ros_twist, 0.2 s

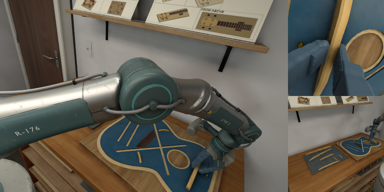R 572 -431 46, -2 29 -96, 8 95 29, 13. Base. Camera 88 -383 548, 79 39 -47, 51 -85 14

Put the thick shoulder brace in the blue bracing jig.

twist: {linear: {x: 0.000, y: 0.009, z: -0.001}, angular: {x: 0.00, y: 0.00, z: 0.00}}
gripper: {position: 0.011}
cmd_vel: {linear: {x: 0.000, y: 0.000}, angular: {z: 0.00}}
